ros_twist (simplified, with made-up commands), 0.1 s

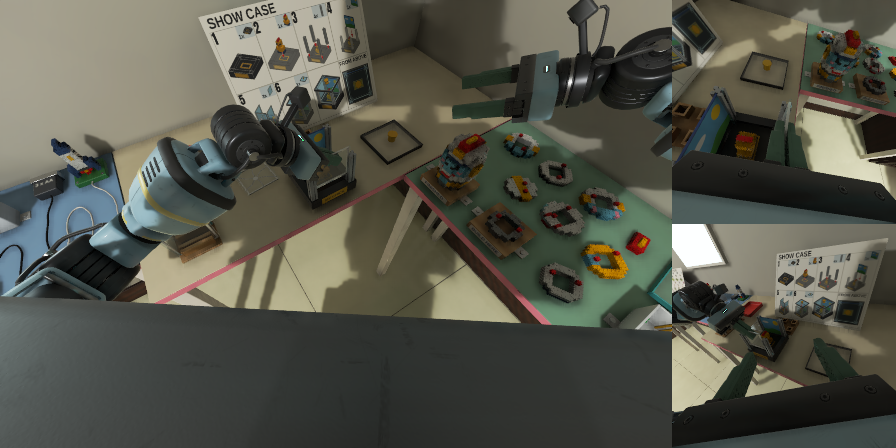R 608 -199 251, 33 85 -41, 93 -36 0, 80. L 570 28 128, 45 -63 -64, -81 -58 0, 2. Base. Head 3 60. Camera 184 3 525, 50 3 -87, 5 -100 0

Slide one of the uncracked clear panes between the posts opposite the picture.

right_twist: {linear: {x: 0.000, y: 0.000, z: 0.000}, angular: {x: 0.00, y: 0.00, z: 0.00}}
right_gripper: {position: 0.080}
left_twist: {linear: {x: 0.000, y: 0.002, z: -0.075}, angular: {x: 0.00, y: 0.00, z: 0.00}}
left_gripper: {position: 0.000}
cmd_vel: {linear: {x: 0.000, y: 0.000}, angular: {z: 0.00}}
head: {pan: 0.00, tilt: 0.00}
